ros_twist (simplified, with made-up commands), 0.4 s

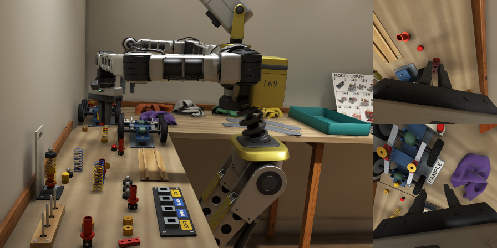R 430 -459 150, 0 0 -100, -68 -73 0, 44. L 472 -33 97, 0 1 -100, 88 -48 -1, 15. Base. Camera 291 1311 384, -8 -98 -21, -100 6 7

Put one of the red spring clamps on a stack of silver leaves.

right_twist: {linear: {x: 0.000, y: 0.000, z: 0.000}, angular: {x: 0.00, y: 0.00, z: 0.00}}
right_gripper: {position: 0.044}
left_twist: {linear: {x: -0.127, y: -0.194, z: 0.057}, angular: {x: 0.01, y: 0.00, z: 0.97}}
left_gripper: {position: 0.000}
cmd_vel: {linear: {x: 0.000, y: 0.000}, angular: {z: 0.000}}
